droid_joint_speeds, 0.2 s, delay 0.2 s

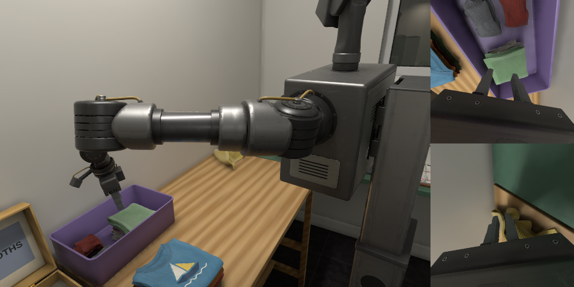R joints 64 31 -71 19 -42 31 -45, 744 -410 44, 59 49 -64, -57 -31 -76, 14. L joints 99 47 -111 79 -69 18 9, 577 392 169, 1 -20 -98, 91 -41 10, 40. Torso joints 763. Base. Camera -161 784 662, 59 -71 -37, -78 -63 -4

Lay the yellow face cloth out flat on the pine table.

[0.00, 0.00, -0.02, -0.01, 0.01, 0.02, 0.01, 0.93, 0.00, 0.00, 0.00, 0.01, 0.00, 0.00, 0.00, 0.64, 0.000, 0.000, 0.000, 0.00]
